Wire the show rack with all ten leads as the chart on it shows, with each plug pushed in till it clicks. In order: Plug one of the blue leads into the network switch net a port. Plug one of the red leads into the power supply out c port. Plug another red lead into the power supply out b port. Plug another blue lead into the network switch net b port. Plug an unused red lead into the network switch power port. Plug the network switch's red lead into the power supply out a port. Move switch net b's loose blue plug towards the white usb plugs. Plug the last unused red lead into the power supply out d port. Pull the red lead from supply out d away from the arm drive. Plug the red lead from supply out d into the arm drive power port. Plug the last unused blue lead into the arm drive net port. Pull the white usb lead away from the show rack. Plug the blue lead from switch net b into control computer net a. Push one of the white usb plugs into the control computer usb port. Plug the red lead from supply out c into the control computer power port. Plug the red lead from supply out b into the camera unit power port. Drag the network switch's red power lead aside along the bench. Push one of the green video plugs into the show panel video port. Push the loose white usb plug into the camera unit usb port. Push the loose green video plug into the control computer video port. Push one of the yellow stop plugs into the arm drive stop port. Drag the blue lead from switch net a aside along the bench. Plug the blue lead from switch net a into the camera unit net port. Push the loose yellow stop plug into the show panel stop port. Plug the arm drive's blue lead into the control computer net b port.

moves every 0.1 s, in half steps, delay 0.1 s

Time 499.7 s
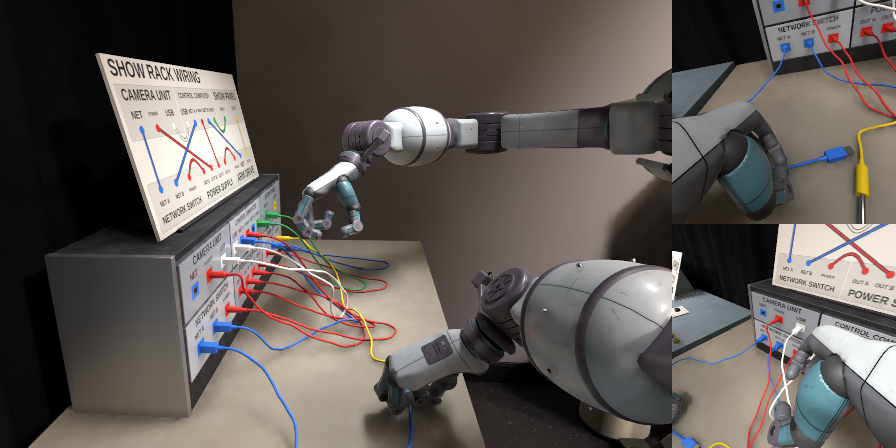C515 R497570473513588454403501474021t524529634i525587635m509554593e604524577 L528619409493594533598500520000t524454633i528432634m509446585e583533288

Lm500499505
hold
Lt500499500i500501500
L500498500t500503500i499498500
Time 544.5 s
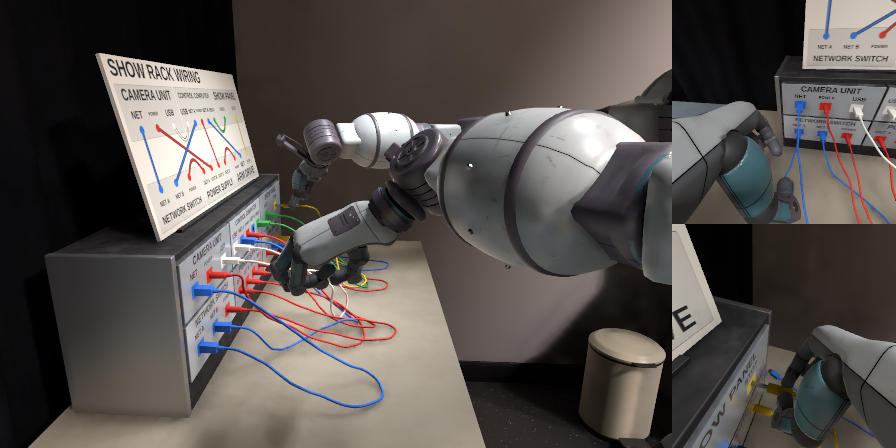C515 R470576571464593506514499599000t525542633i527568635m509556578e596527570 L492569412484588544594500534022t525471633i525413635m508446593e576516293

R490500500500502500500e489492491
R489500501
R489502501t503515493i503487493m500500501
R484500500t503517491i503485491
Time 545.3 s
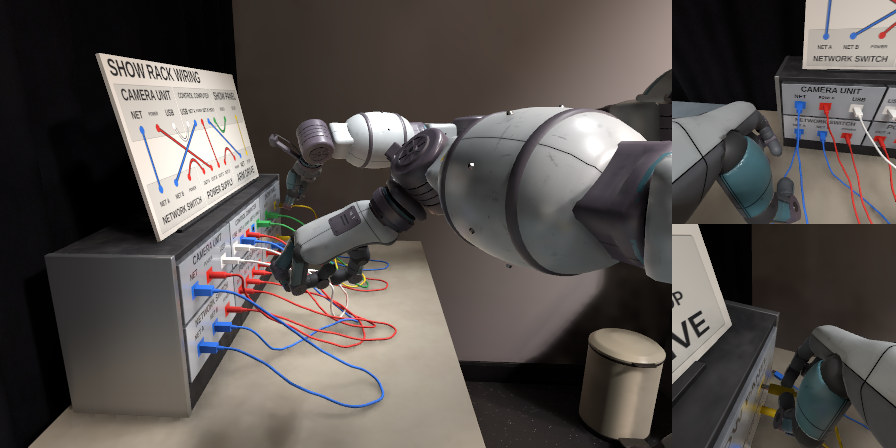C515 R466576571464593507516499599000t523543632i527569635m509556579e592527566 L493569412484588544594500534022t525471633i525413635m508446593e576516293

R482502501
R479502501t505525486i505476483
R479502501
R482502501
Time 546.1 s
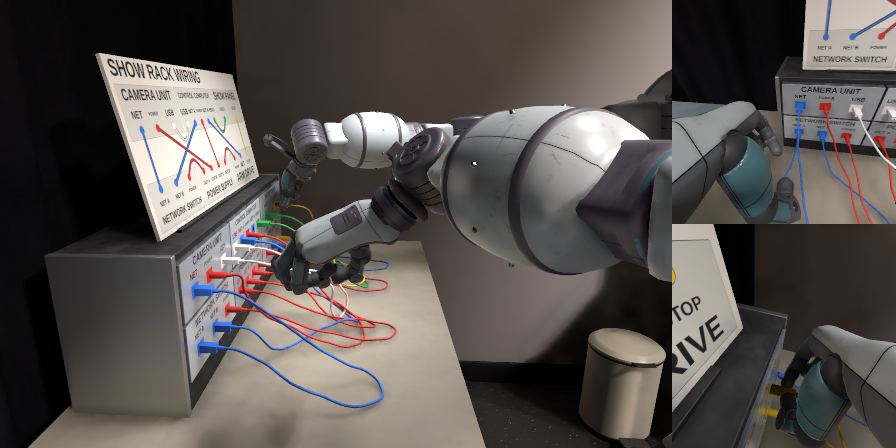C515 R463576571464593507516499599000t521543632i527569636m509556579e589527564 L493569412484588544594500534022t525471633i525413635m508446593e576516293

R496504502
hold
R494504501
hold
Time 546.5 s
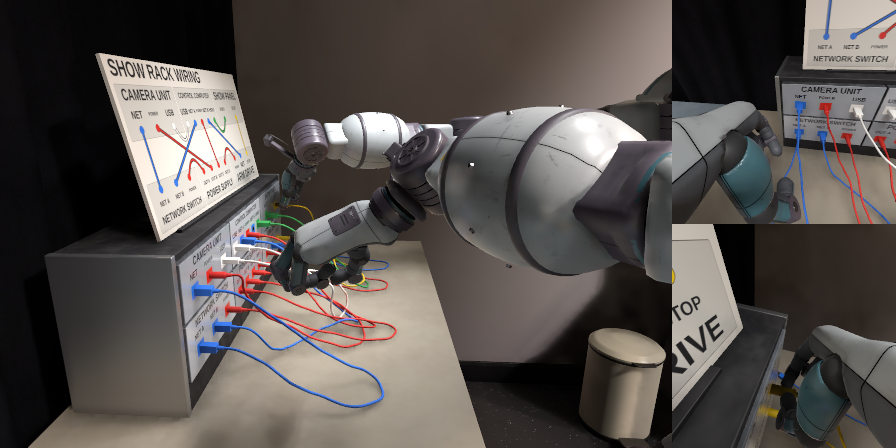C515 R463576571464593507516499599000t521543632i528569636m509556579e590527564 L492569412484588544594500534022t525471633i525413635m508446593e576516293

hold
hold
R497502500500500500500
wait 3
R500500500500500500500
hold
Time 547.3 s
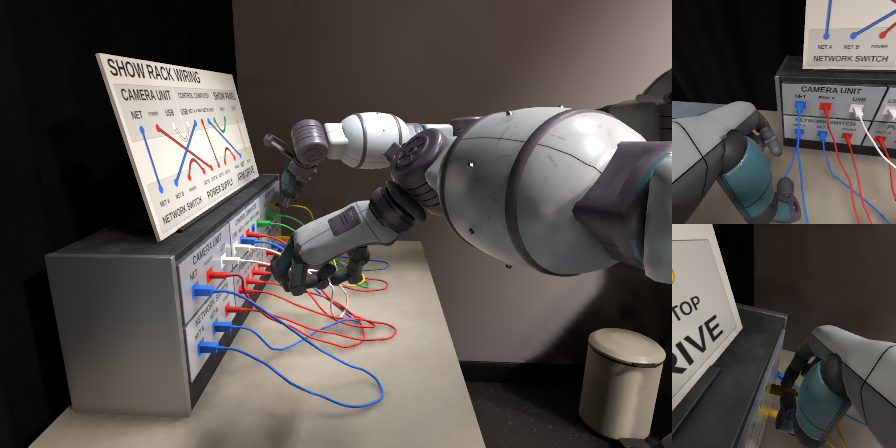C515 R463576571463593507516499599000t521543632i528569636m509556579e590527564 L492569412484588544594500534022t525471633i525413635m508446593e576516293

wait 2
Rt505520489i504480487
Rt502508497i501492496
Rt500499500i500500501
Ri500501500
Rt500499500
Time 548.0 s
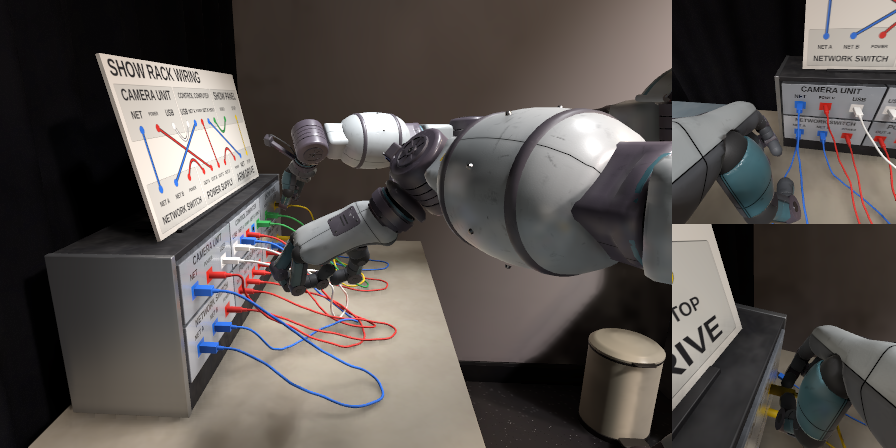C515 R463575571463593507516499599001t521542633i527569636m509556579e590527564 L492569412484588544594500534022t525471633i525413635m508446593e576516293

Ri500501499
Rt500498500i500502500
Rt501494500i499508500m500499503
Rt503494500i499509499m500498508
Rt503496500i499506499m500498509
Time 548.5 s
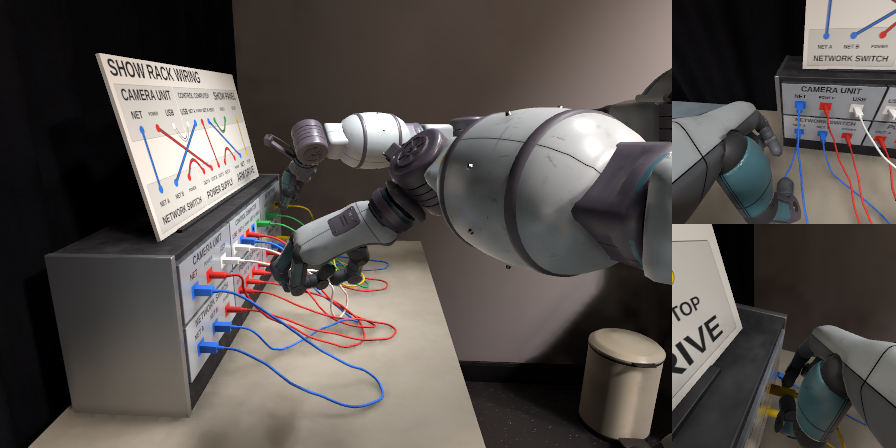C515 R463576571463593507516499599005t521539633i527573636m509556579e590527564 L492569412484588544594500534022t525471633i525413635m508446593e576516293

Rm499499509
Rt501501500i500501500m499501506
R503498500498498499500m499501504
R513492500
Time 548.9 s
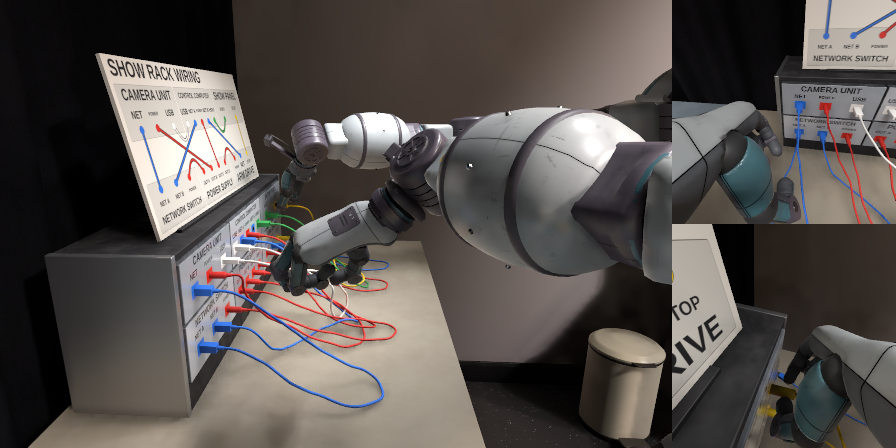C515 R463576571463593507516499599011t524535633i526579635m508554590e590527564 L492569412484588544594500534022t525471633i525413635m508446593e576516293

R527486498500496500500t500499500i499502500m500500502
R551474494500476503500t500495500i499506500
R574462490500452503500t500493501i499507500
R585450483498432503500e633478596
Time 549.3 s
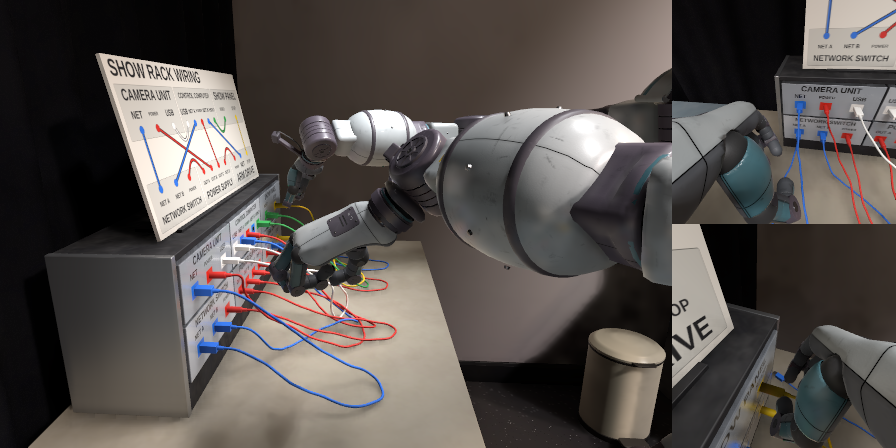C515 R468573570463593504508499600013t524535633i526582635m508554593e597526571 L492570412484588545594500534022t525471633i525413635m508446593e577516293

R580446474498422503500e637470585
R568444462496416505500t500499500e623472567
R559446452495414503500e610478551
R548440446495414503500e587480536
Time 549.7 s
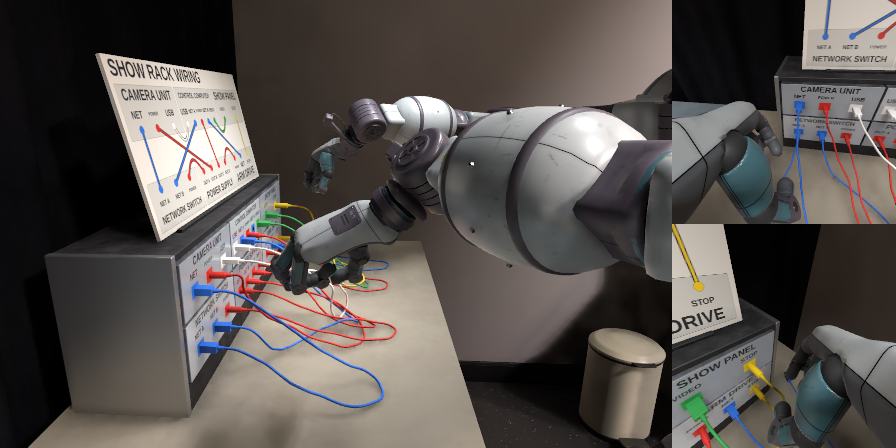C515 R485562564464592484456499590021t524529634i525587635m508554593e624521588 L493569413484588545594500534022t525471633i525413635m508446593e577516293

R540438443495416503500e561482523
R530434442492416504500e530486511
R520436442493418502500e502488501
R509434441493420502500
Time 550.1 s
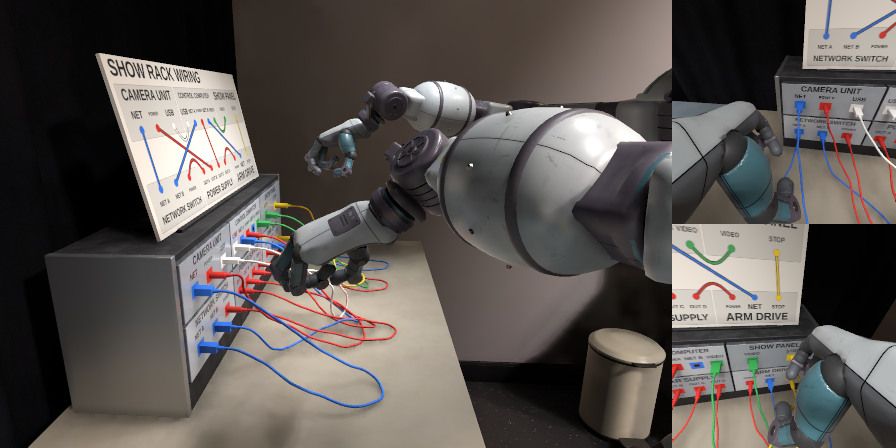C515 R495547549483591461409500540021t524529633i525587635m508554593e636517593 L492569412484588544594500534022t525471633i525413635m508446593e576516293

R501434437492420501500
R495428429493428499500
R487418420496438499500
R476412415496460499500
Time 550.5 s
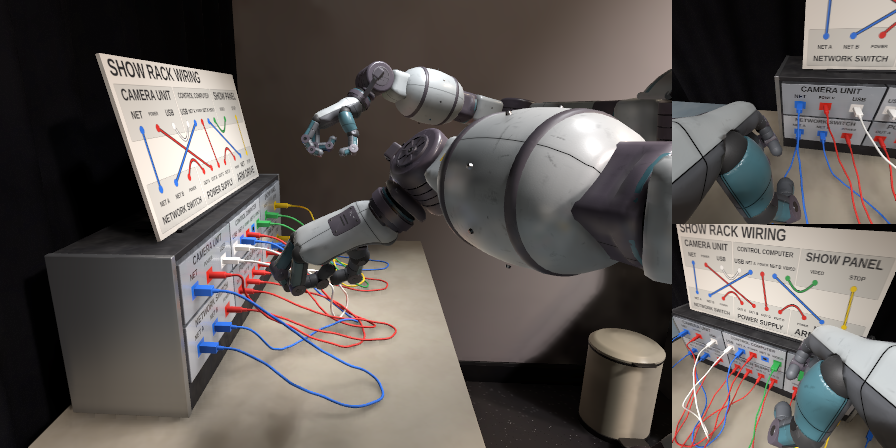C515 R497535536504589454400500492021t524529633i525587635m508554593e627516590 L492569413484588544594500534022t525471633i525413635m508446593e576516293

R467410413e421466458
R456412417498496499500e422456453
R446416424
R444432435
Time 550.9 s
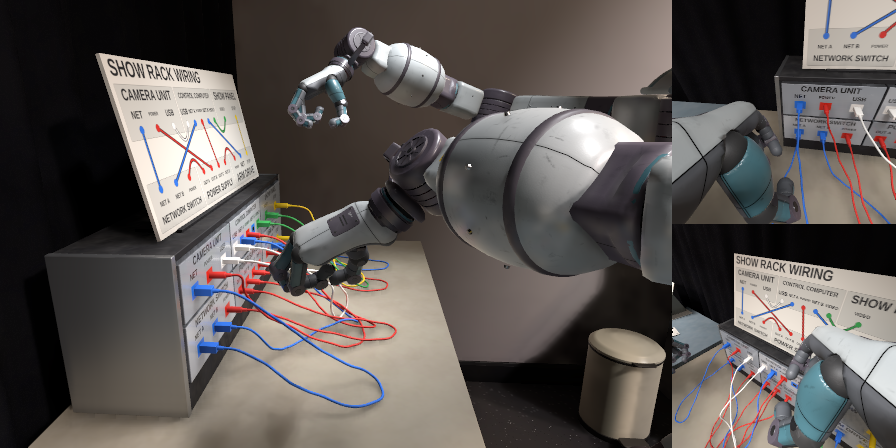C515 R488513516513588454403500474021t524529633i525587635m508554593e604508577 L492569412484588544594500534022t525471633i525413635m508446593e576516293

R450448447
R465464464
R478474480
R489486491
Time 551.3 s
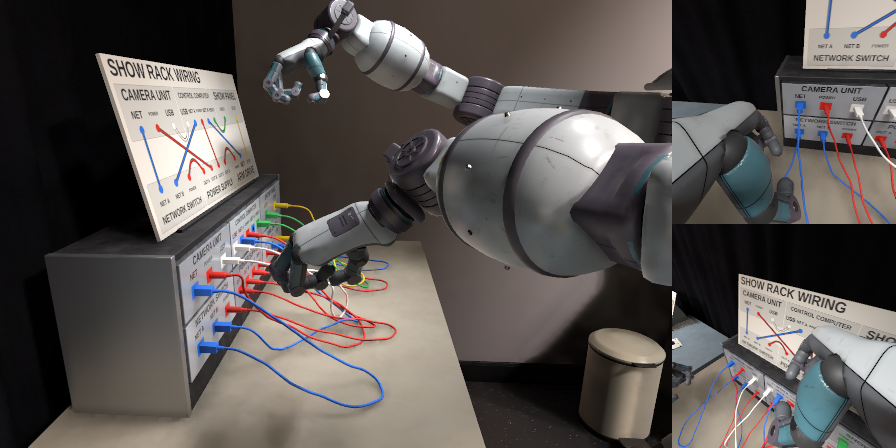C515 R479504507513588454403501474021t524529633i525587635m508554593e595504570 L492570412484588544594500534022t525471633i525413635m508446593e576516293

hold
hold
R500500500
B500499500
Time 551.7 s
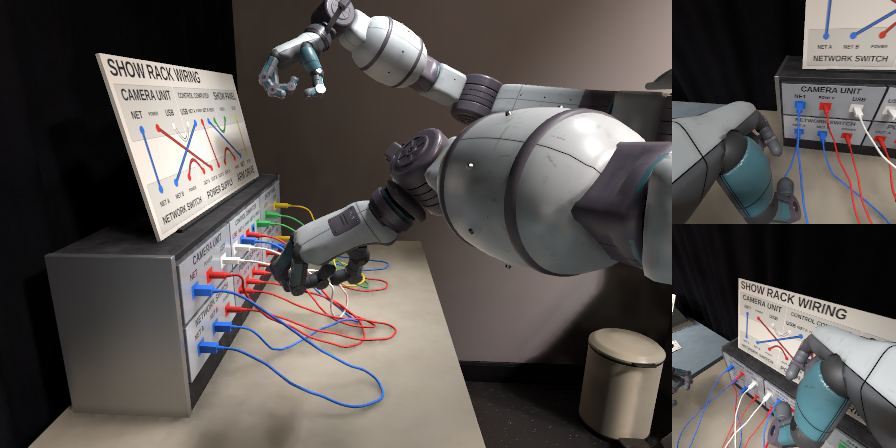C515 R478502506513588454403500475021t524529633i525587635m508554593e594503568 L492569412484588544594500534022t525471633i525413635m508446593e576516293

B501496500
B502493500
B503490500
R499502504500500500500 B503486500
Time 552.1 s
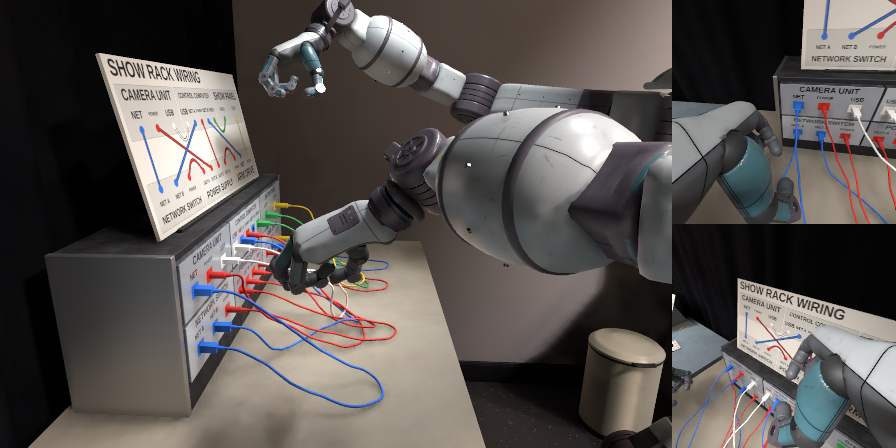C515 R478502507512588454403500475021t524529633i525587635m508554593e593503570 L492569414484588545594500534022t525471633i525413635m508446593e576516294

R499502502 B504483500
B504480500
B505478500
B506475501
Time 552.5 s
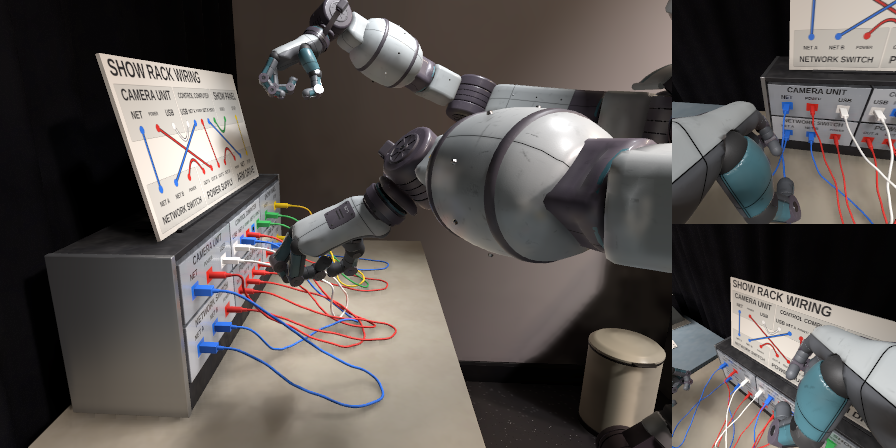C515 R477502515512588454403500475021t524529633i525587635m508554593e593503577 L491569422484588545594500534022t525471633i525413635m508446593e575516301

B507472501
B507470500
B507468500
B508466500
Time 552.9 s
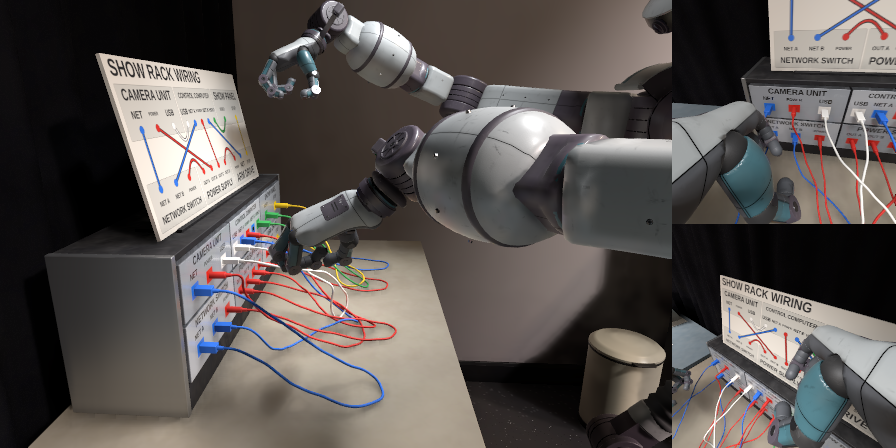C515 R474502529512588454403500474021t524529633i525587635m508554593e590503592 L489570436484588544594500534022t525471633i525413635m508446593e573516317

B508464500
B509463500
B509462501
B509461501
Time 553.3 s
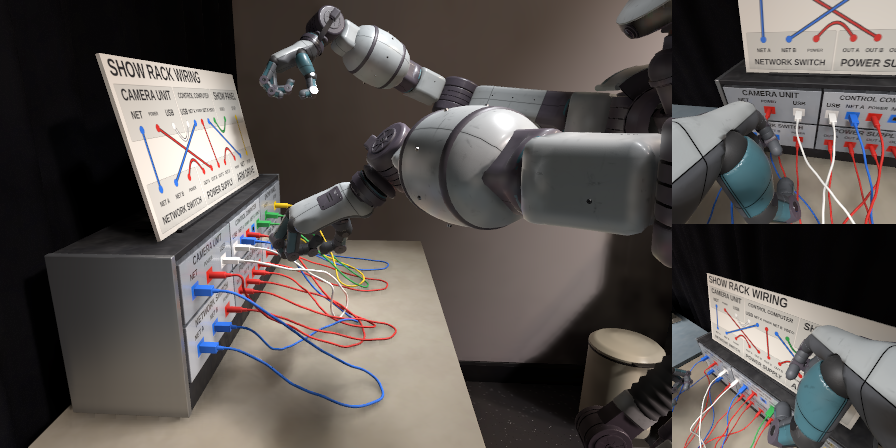C515 R472502545512588454403500474021t524529633i525587635m508554593e588503608 L487569452484588544594500534022t525471633i525413635m508446593e571516333

B509461500
B509461500
B509461500
B509461500
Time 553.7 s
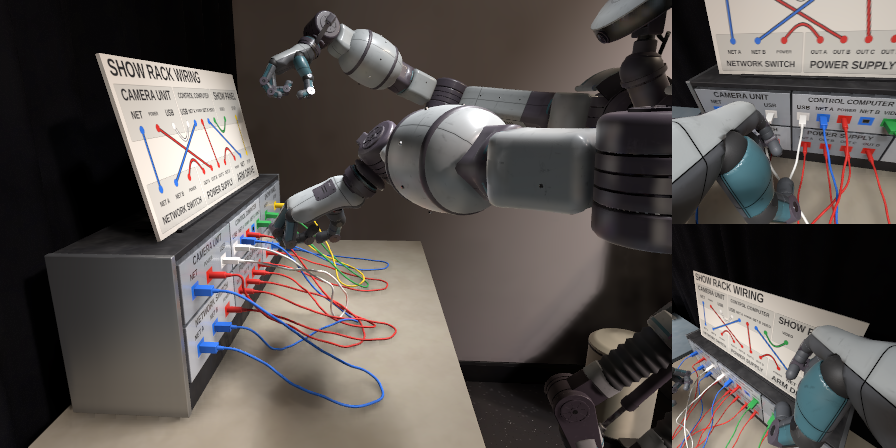C515 R470502560512588454403500474021t524529633i525587635m508554593e586503621 L484569467484588544594500534022t525471633i525413635m508446593e569516346

B509461500
B509462500
B509464501
B508466501
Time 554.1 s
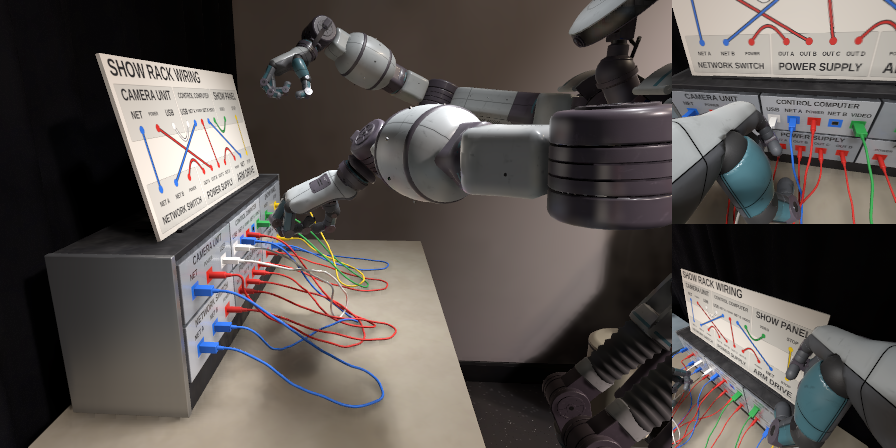C515 R467502578513588454403500474021t524529633i525587635m508554593e583503638 L482569484484588544594500534022t525471633i525413635m508446593e567516363

B507467500
B507469500
B507471500
B506473500
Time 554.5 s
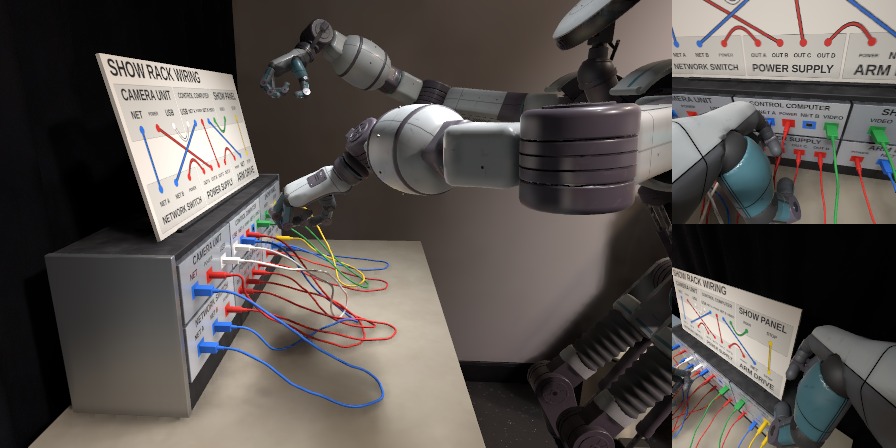C515 R465502591513588454403500474021t524529633i525587635m508554593e581503653 L480569498484588544594500534022t525471633i525413635m508446593e565516377

B506476500
B505479500
B504482500
B503485500
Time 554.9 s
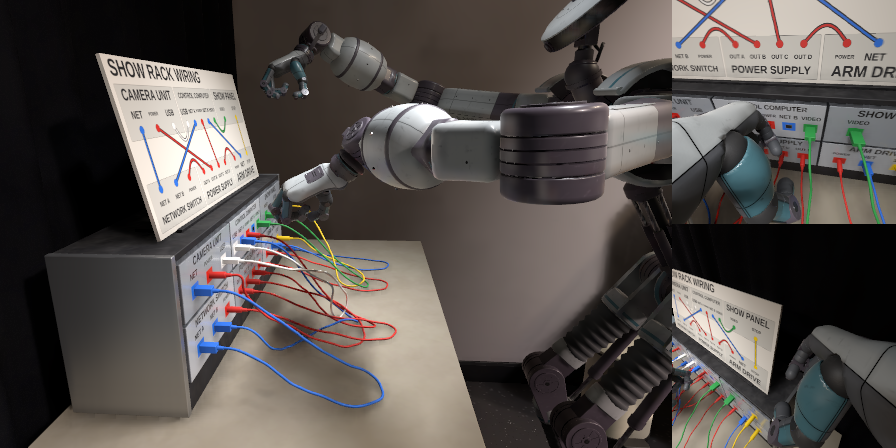C515 R463502603513588454403500474021t524529633i525587635m508554593e579503666 L478570509484588544594500534022t525471633i525413635m508446593e563516390

B503488500
B502491500
B501495500
hold
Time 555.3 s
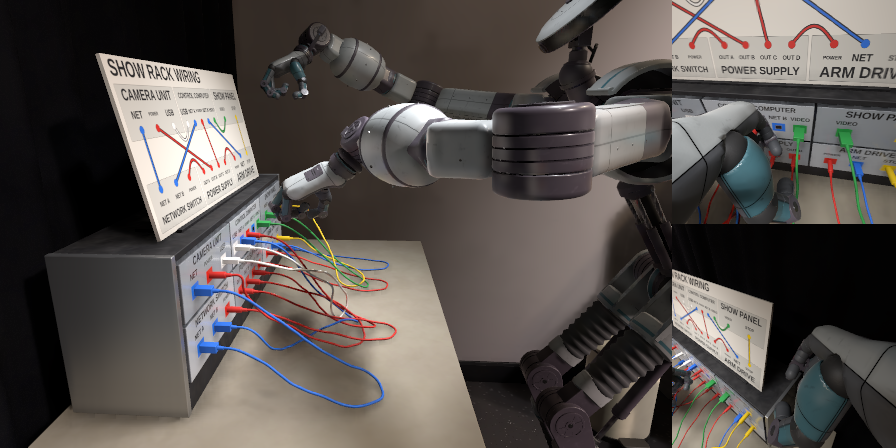C515 R463502607513588454403500474021t524529633i525587635m508554593e579503669 L478570513484588544594500534022t525471633i525413635m508446593e562516393

hold
hold
hold
hold
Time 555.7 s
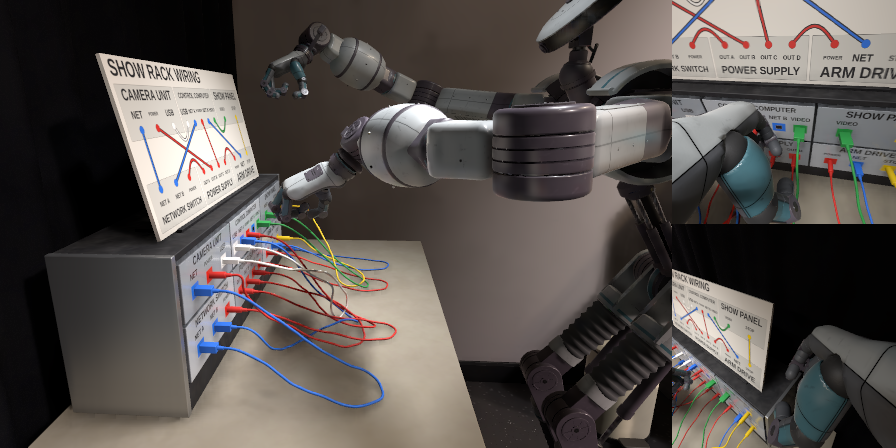C515 R463502606513588454403500474021t524529633i525587635m508554593e579503669 L478569513484588544594500534022t525471633i525413635m508446593e562516394

hold
hold
hold
L500496510t499498500i500502500
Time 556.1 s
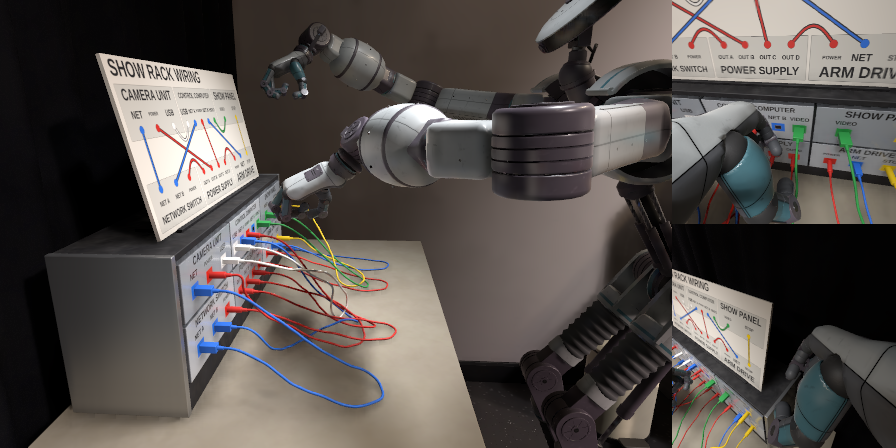C515 R463502606513588454403500474021t524529633i525587635m508554593e579503670 L478569513484588544594500534022t525471633i525413635m508446593e562516394

L501492524500498500500t500495500i501504500
L503484548500492500500t500494499i501506498m500500499
L502476571500488500500t501500500i500501500m501500500e450488560
L504468595500486500500t500499500i500501500m500500501e436482584
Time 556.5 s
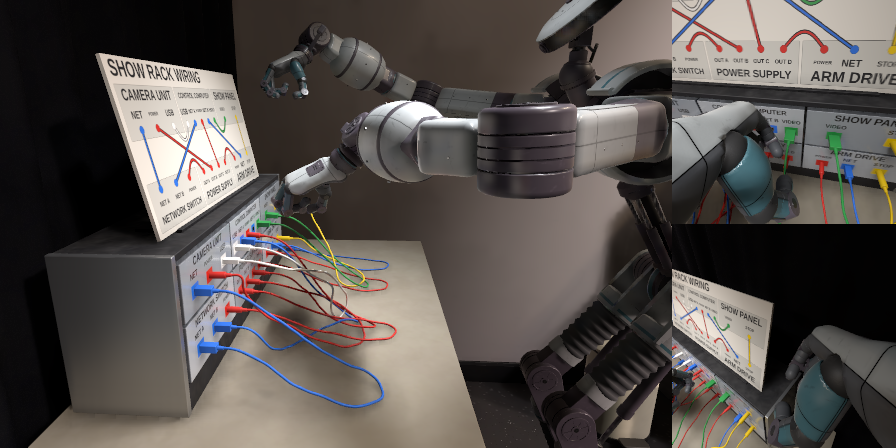C515 R463502606513588454403500474021t524529633i525587635m508554593e578503670 L478567520482588544593500537015t524467633i526418634m508446593e559516398

L504462611498482499500t500494498i501508498m500500498e427480608
L506460617498480499500t499501500i500501500m499500500e428478619
L505458619499480502500t500499500i500501500e434476629
L506462617499480502500t500502501i499495501m500500501e442476635
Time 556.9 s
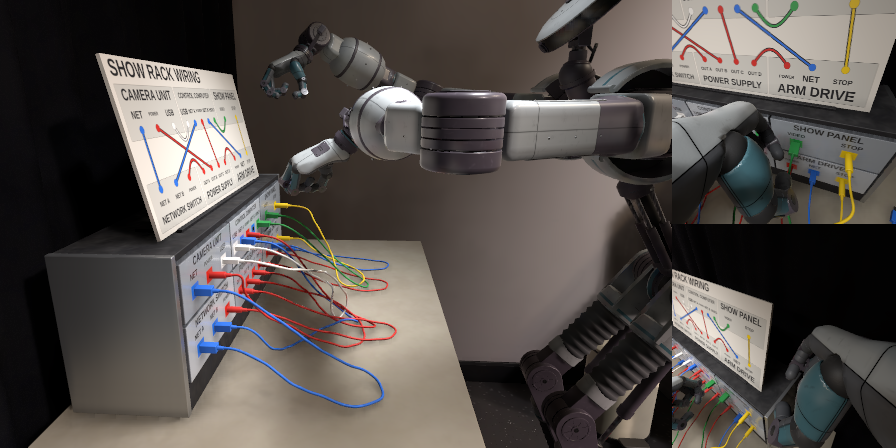C515 R463502606513588454403500474021t524529633i525587635m508554593e579503670 L479559543477588542587499549011t524465632i526421634m508446592e544512419

L505464619498480499500e450476637
L504474621498482499500i500498501e459482641
L504490623499482502500e468492643
L500506622499480502500e477502648
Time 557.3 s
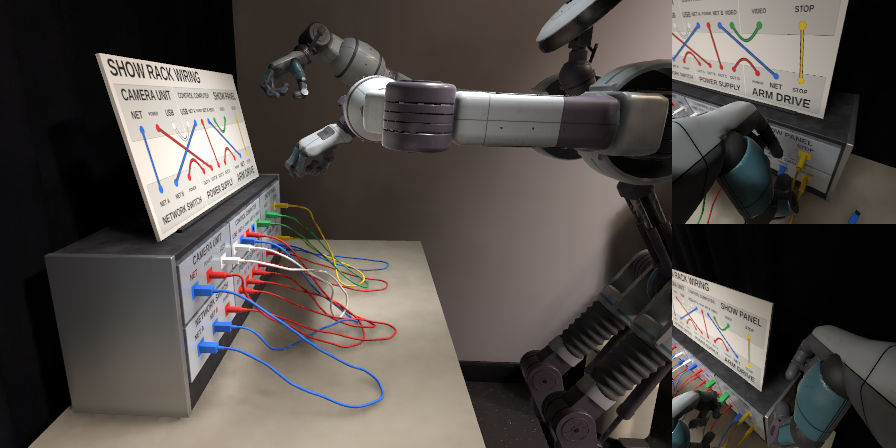C515 R463502606513588454403500474021t524529633i525587635m508554593e578503669 L479552572471588537578500563014t524466633i526417635m508446593e532507456

L497524620500480500500e487512645
L495540616500480500500e497522643
L495556609500480503500e505532639
L493576589500480503500e511544621
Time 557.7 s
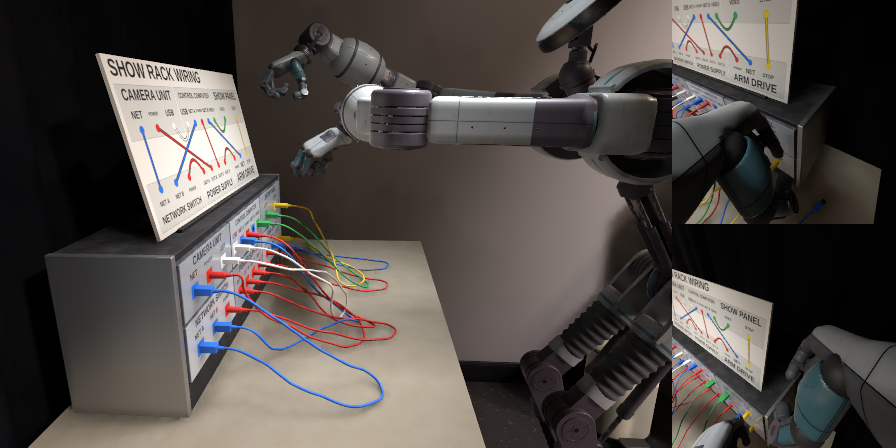C515 R463502606513588454403500474021t524529633i525587635m508554593e579503670 L478558594467589532569499572014t524466633i526417635m508446593e530510480

L491596567500482503500e514554601
L487610536502482501500e515562568
L487620507502480501500e516588544
L485620490502480501500e517600526
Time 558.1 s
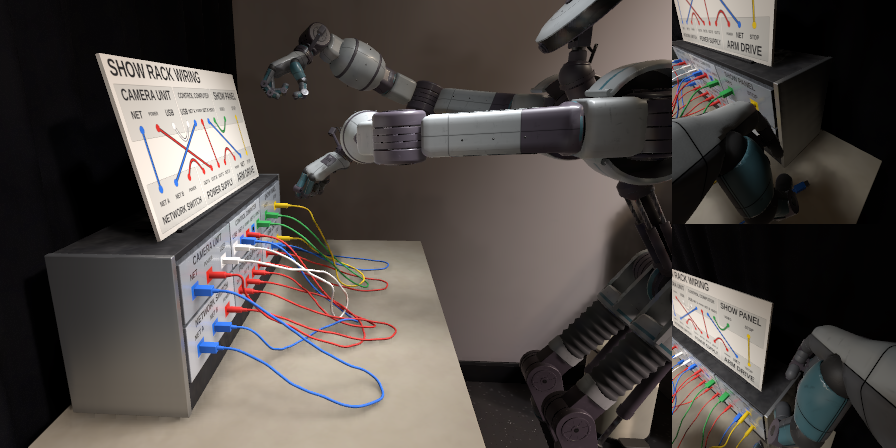C515 R463502607513588454403500474021t524529633i525587635m508554593e579503670 L476582606462588527556500583014t524466633i526417635m508446593e534525504

L488618486499482502500e519588521
L490600487499486502500e519572518
L492578491500488503500e520570513
L496556492e515554507
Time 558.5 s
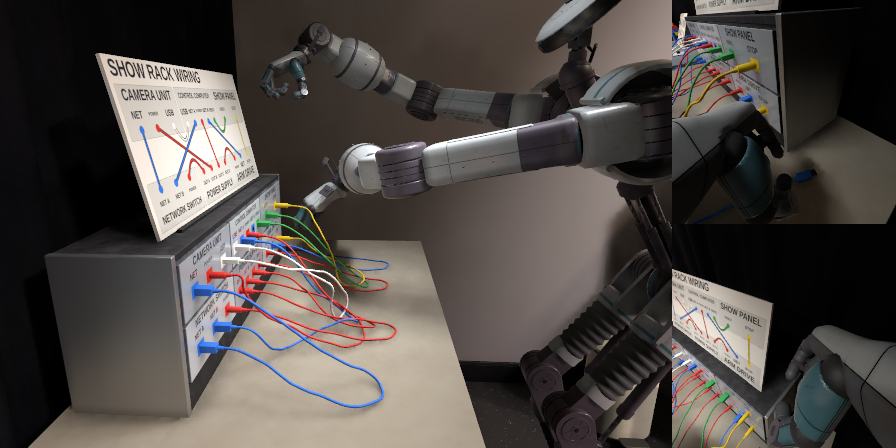C515 R463502606513588454403500474021t524529633i525587635m508554593e578503669 L474602604459588522547500588014t524466633i526417635m508446593e537539507

L498534496500496500500
L497512498
hold
hold
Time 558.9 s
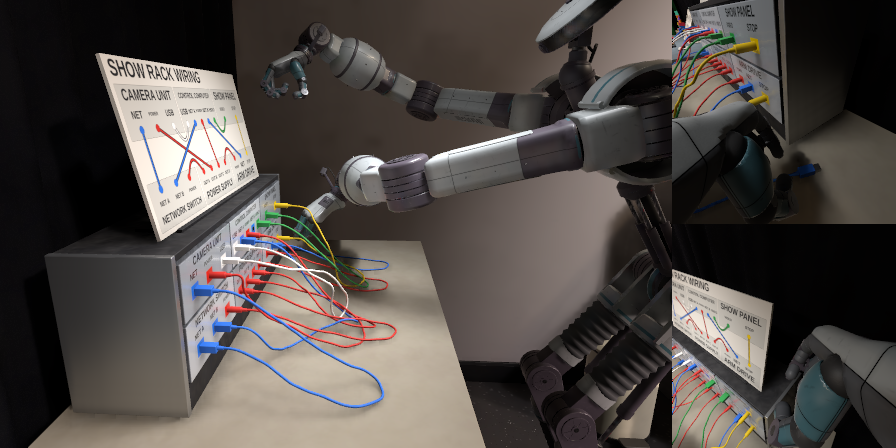C515 R463502606513588454403500474021t524529633i525587635m508554593e579503670 L473608603458588521545500589014t524466633i526417635m508446593e540546509

hold
L494504501
L486510502
L473522504500502503500
L462530506502504504500
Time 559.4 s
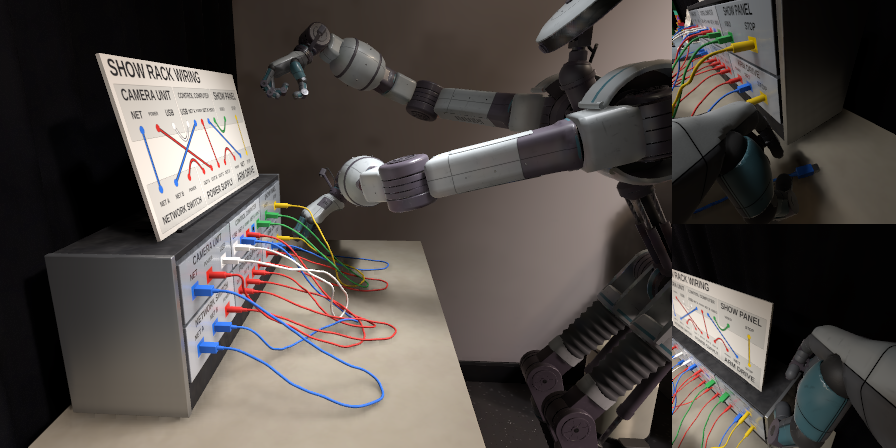C515 R463502606513588454403500474021t524529633i525587635m508554593e579503670 L472609604458588521545500589014t524466633i526417635m508446593e540547509

L465538505
L472540503
L486536502e514530511
L494528501e513532506
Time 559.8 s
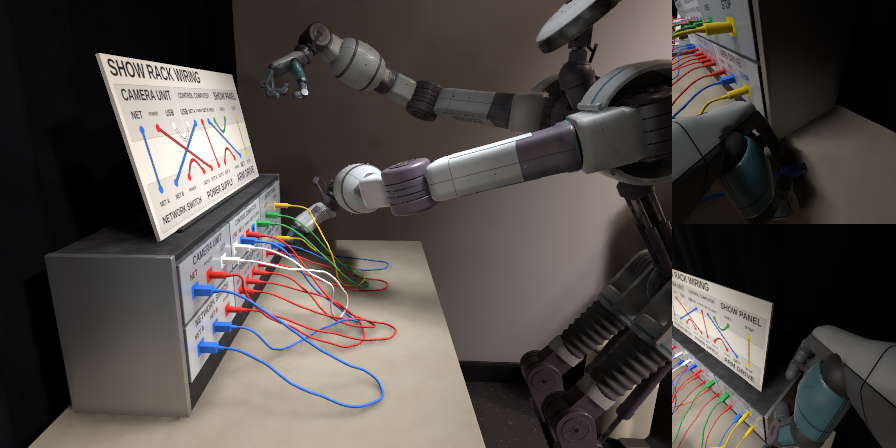C515 R463502606513588454403500474021t524529633i525587635m508554593e578503670 L464618605457588522546500589014t524466633i526417635m508446593e543552514

L498518499
L498510499
L500510500t499497501i500503500
Lt499496501i500505501
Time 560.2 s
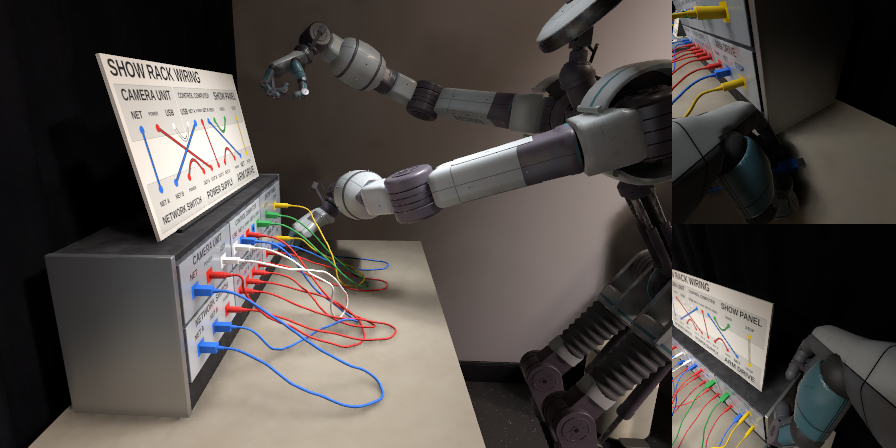C515 R463502606512588454403500474021t524529633i525587635m508554593e579503670 L464620605457587523546500589014t525466632i526418635m508446593e544554514

L498510499
Li500505500
Lt499498500i501505500
Li501505500
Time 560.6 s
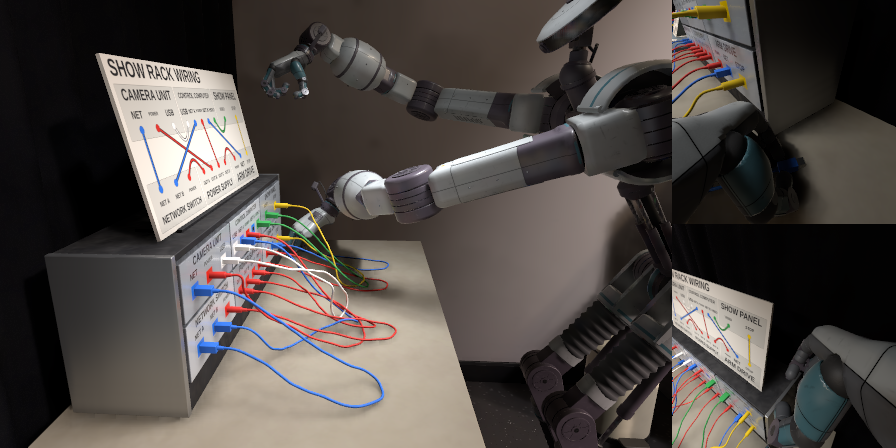C515 R463502606512588454403500474021t524529633i525587635m508554593e579503670 L464620605457587523547500589008t525463633i526423635m509446593e544554514

Lt499498500i501505500
Lt499497501i500504501
Lt499501501i499500500
Lt500491497i501508496m500500498
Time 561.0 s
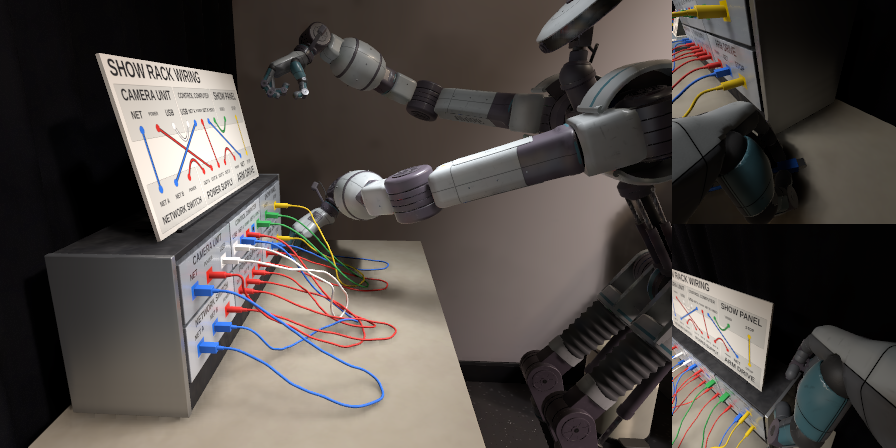C515 R463502606513588454403500474021t524529633i525587635m508554593e578503670 L464620605457587523546500589004t526461633i527428635m509446593e544554514

Lt501482491i503516489m500501496
Lt502475487i505523485
Lm500500496
Lt502475488i501523485m500500496
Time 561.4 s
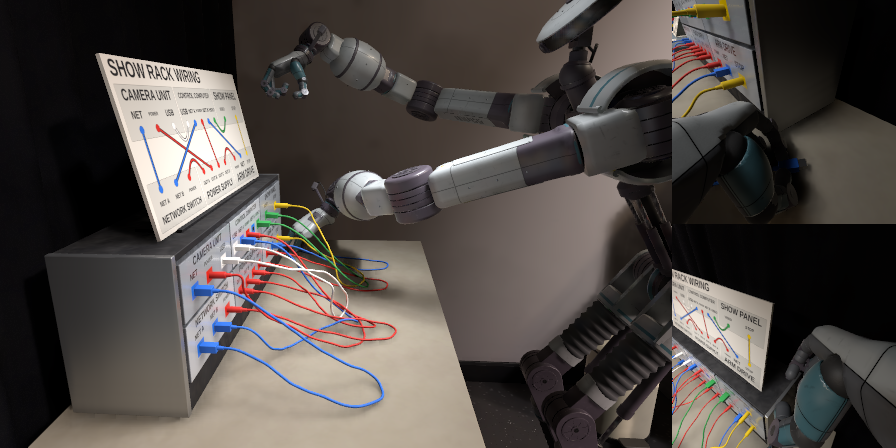C515 R463502606513588454403500474021t524529633i525587635m508554593e579503670 L464620605457587523547500589001t526459631i532430635m509446589e544554514

Lm500500496
Li505524483m500500496
Lt504475487m500500496
hold
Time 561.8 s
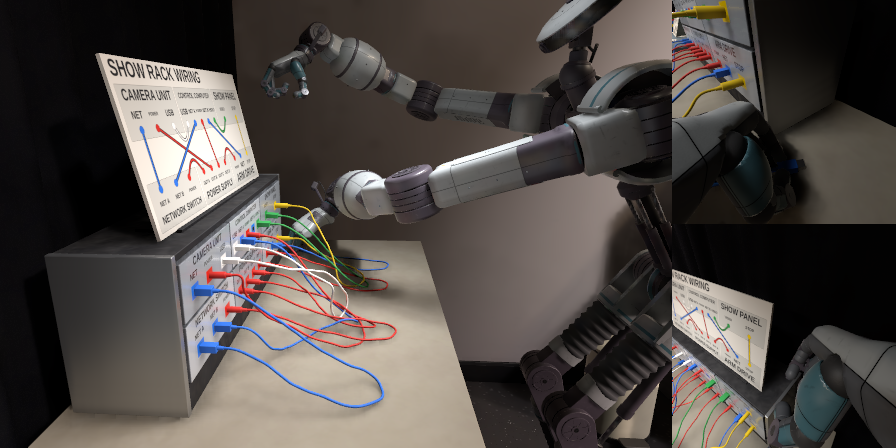C515 R463502606512588454403500474021t524529633i525587635m508554593e578503670 L464620605457587523546500589001t524459632i527429636m509446585e544554514

L500506497m500500496
L500500497
L500488497
L501462498m500498499
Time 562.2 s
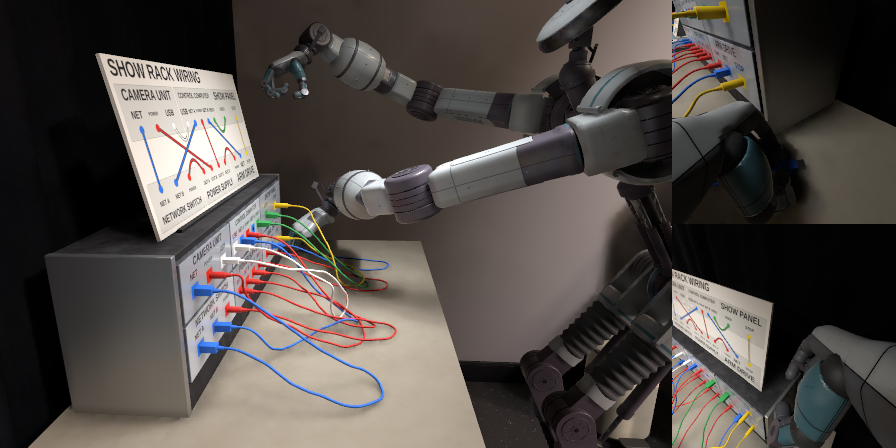C515 R463502606513588454403500474021t524529633i525587635m508554593e578503670 L464620605457587523546500589001t524459632i527429636m509446580e544554514

L503432500t505479489i505522485m500498499
L508410499t504482492i504519488m500499498e481456485
L516398500t503486494i503515491m500499497e478450483
L517400501i503516490m500499498e481452485
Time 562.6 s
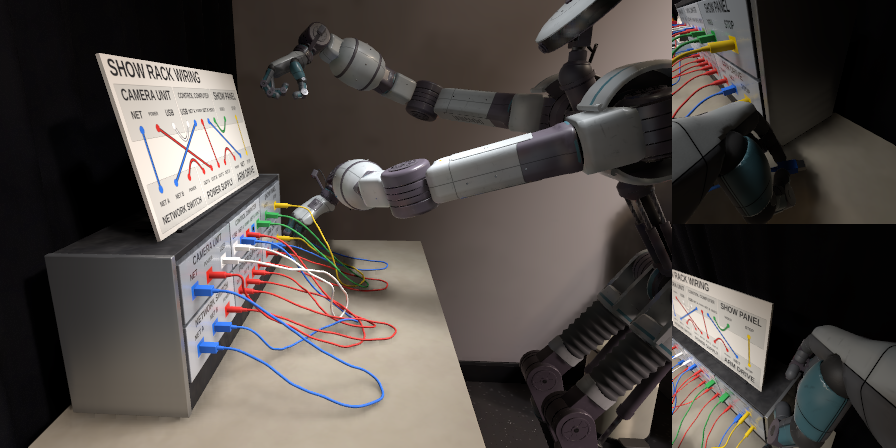C515 R463502606513588454403500474021t524529633i525587635m508554593e579503670 L465607605457587523546500589002t524459632i527429636m509444578e541548511

L518420499t504483492i504518489m500499500e486462489
L513438500t504480490i503521486m500500502
L510462500t504478489i501522485
L506480499t505475487i505524483
